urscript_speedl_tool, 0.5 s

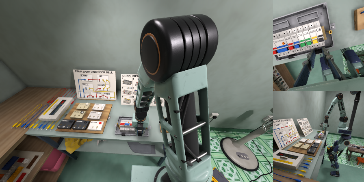R 24 645 299, 0 100 -4, 100 0 -6, 27. Base. Camera 696, 0 65 76, 100 0 0

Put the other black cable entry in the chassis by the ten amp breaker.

speedl(in_tool([0.001, 0.000, 0.017, 0.00, 0.00, 0.00]), a=5)
rq_move(186)
set_base([0.000, 0.000, 0.000])
